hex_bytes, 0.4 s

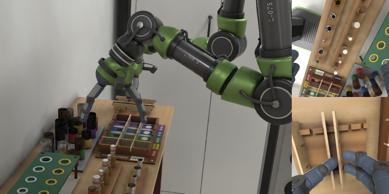R -17 611 1601, -1 100 -9, -16 -9 -98, 9, tips 0 -14 145, 12 13 147, -12 13 146. L -57 453 1043, 0 100 0, -99 0 -13, 126, tips 0 75 145, 12 -74 147, -12 -74 147. Base. Camera 675, 2 36 93, 100 -5 0

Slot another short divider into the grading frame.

8017EB938800800800EE4800800800800800800800800800800800800800800800000800800800800800800800800800800800800
